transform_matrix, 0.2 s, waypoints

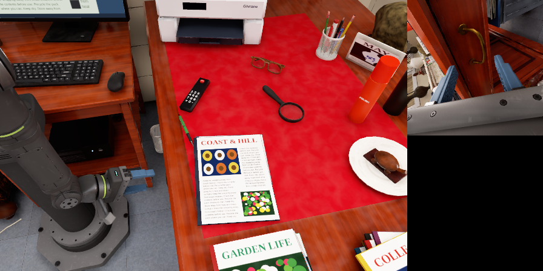R 417 -228 72, 85 24 -46, -46 -7 -88, 65. Camera 508 -690 838, 12 61 -78, 98 -20 -1
matrix: 0.243 -0.462 0.853 0.417 -0.969 -0.068 0.239 -0.228 -0.053 -0.884 -0.464 0.072; gripper: 0.065

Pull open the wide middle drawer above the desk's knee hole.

matrix: 0.187 -0.417 0.889 0.417 -0.979 -0.004 0.204 -0.234 -0.082 -0.909 -0.409 0.059
